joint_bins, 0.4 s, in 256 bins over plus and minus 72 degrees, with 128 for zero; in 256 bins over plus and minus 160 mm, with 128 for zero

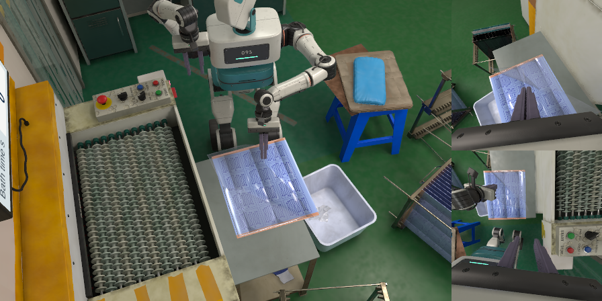R joints 166 21 -138 64 -28 115 -153, 377 -227 1157, 0 0 -100, 0 -100 0, 39. L joints 103 15 -96 86 -103 77 68, 587 11 823, 47 -6 -88, -11 -99 0, 2. Torso joints 164. Camera 1590 -163 2361, -56 1 -83, 10 99 -6

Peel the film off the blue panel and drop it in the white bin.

128 128 128 128 128 128 128 77 138 134 137 129 133 130 112 0 128
